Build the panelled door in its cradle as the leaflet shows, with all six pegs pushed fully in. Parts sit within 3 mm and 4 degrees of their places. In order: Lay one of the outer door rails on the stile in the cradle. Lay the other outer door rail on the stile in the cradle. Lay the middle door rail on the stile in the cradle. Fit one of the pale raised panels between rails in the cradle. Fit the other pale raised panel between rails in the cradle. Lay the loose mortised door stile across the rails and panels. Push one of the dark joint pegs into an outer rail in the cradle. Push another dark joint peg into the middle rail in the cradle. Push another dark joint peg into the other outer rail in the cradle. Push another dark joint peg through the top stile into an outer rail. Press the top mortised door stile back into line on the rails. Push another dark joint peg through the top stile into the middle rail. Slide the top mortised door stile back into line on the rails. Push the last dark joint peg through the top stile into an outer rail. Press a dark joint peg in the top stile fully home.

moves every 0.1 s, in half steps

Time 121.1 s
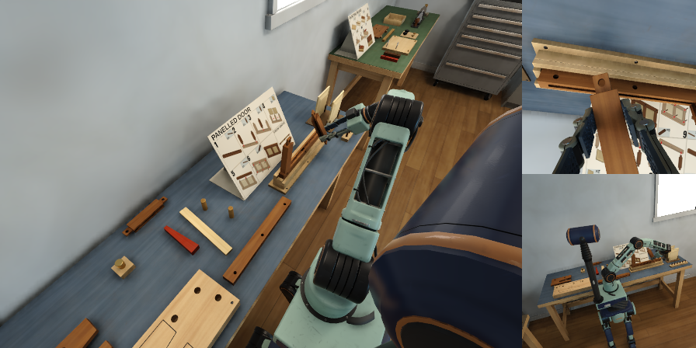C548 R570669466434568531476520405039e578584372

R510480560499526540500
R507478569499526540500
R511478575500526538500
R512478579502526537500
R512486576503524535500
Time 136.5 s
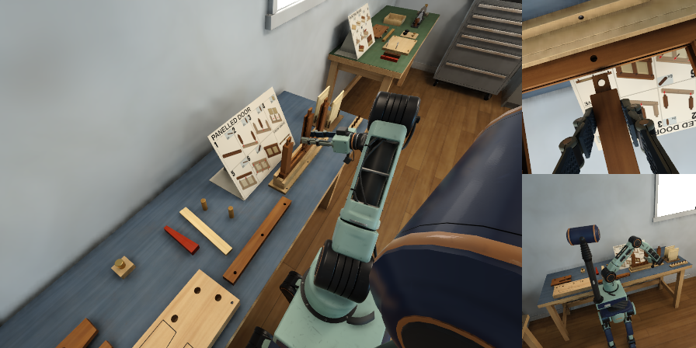C548 R552669459421534552445499417039e575581372

R501516501500502500500
R500514500
R500516500
R500520500
R500520500
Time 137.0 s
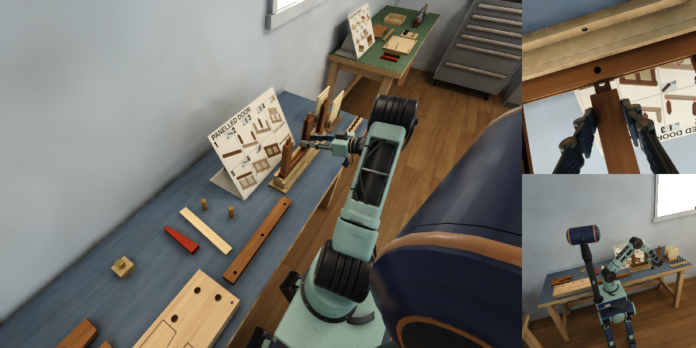C548 R552674459422534552444499417039e576584373

R500520500
R500518500
R500514500
R499506501
R499504501
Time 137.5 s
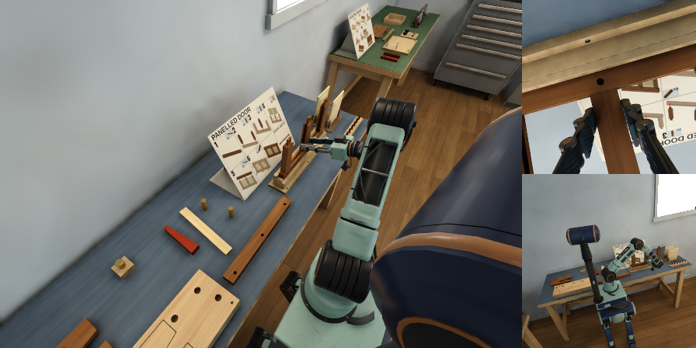C548 R552678459422533552444499417039e577587375

hold
hold
hold
R499504501500500500515
hold
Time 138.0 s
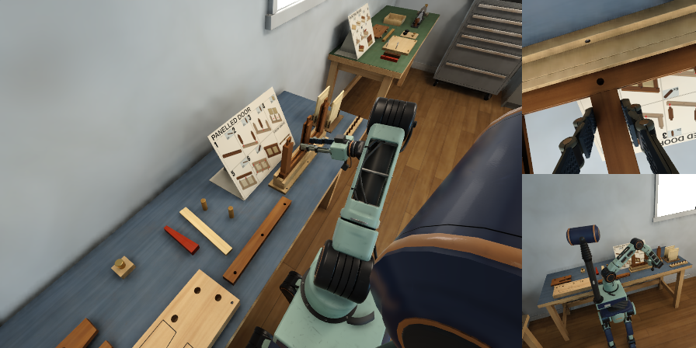C548 R552678459422533552444499417039e577587375

hold
hold
hold
hold
R508496494
R516492488500500500496
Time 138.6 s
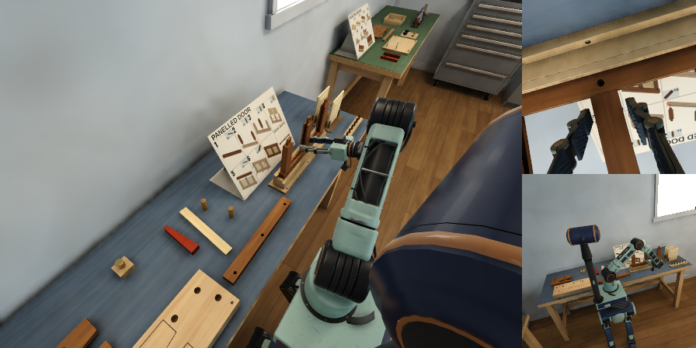C548 R552679459422533552444499417054e577587375

R530486479
R537482474500500497488
R540482474501496496500
R533484479504492493500
R524490489502490491500
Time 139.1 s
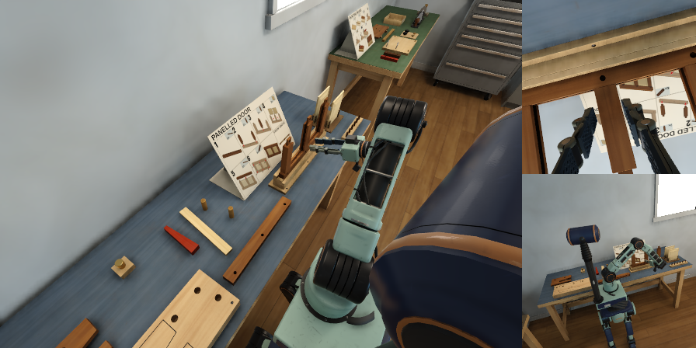C548 R560675453422535551445501416042e580583371

R513494495502492491500
R506498500503494494500
R501500499501498499500
hold
R500500500
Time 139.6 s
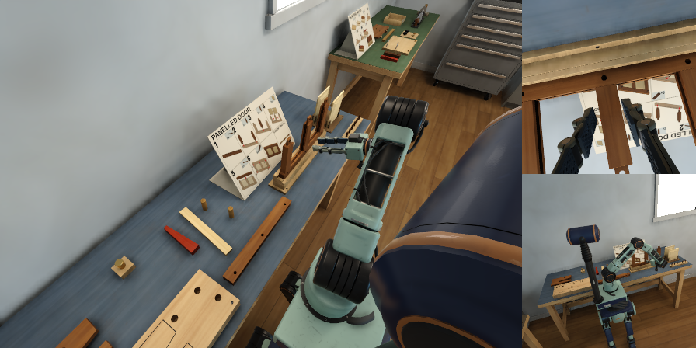C548 R563673452421538548450505414042e580583371

hold
B500498500
B499496500
B499493500
B499490500
B499488500
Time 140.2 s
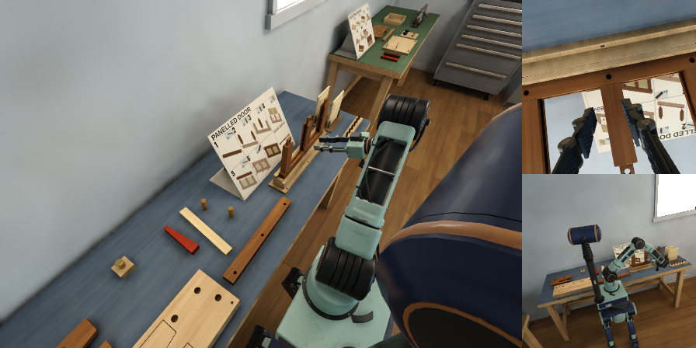C548 R565673454421538548450505414042e582583373

B498485500
B497482500
B497480500
B497478499
B497475499
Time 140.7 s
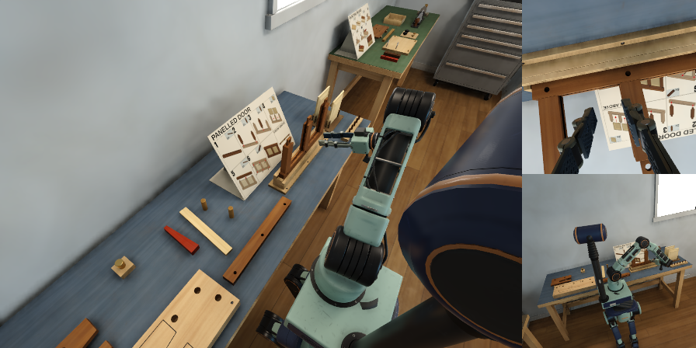C548 R572673462421538548450505414042e588583381

B497473500
B496471500
B496469500
B496468500
B495466500
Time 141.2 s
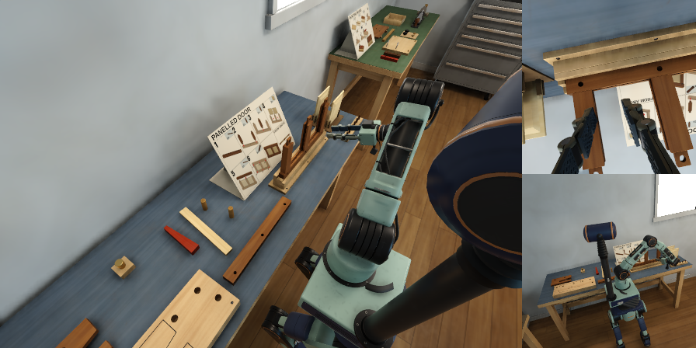C548 R582673474421538548450505414042e599583393

B495465499
B495463499
B495462500
B495461500
B495461499
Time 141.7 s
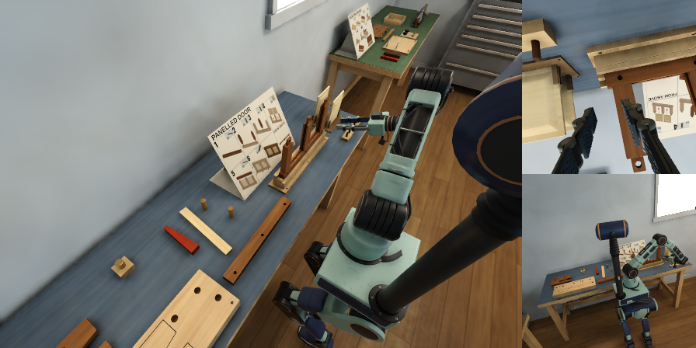C548 R596673490421538548450505414042e613583409

B495461499
B495461500
B495461500
B495461500
B495461500
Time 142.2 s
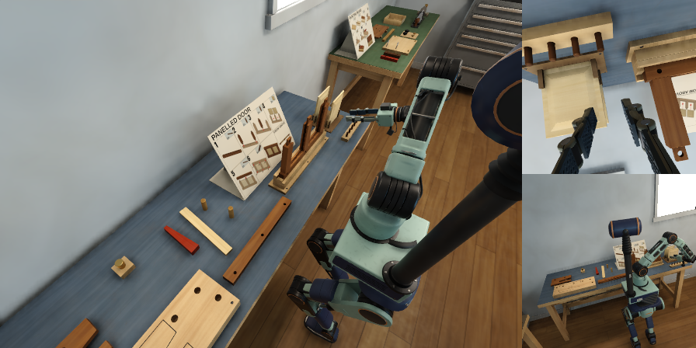C548 R611673506421538549450505414042e627583425

B495461499
B495463499
B495465500
B495465500
B495466500
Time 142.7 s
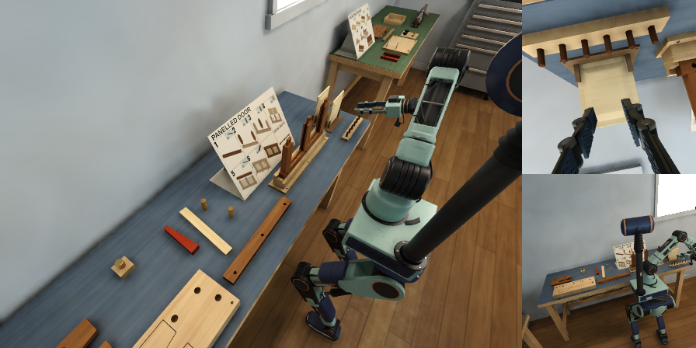C548 R623673520421538549449505414042e641583440

B496468499
B496470499
B496472500
B496474500
B497476500
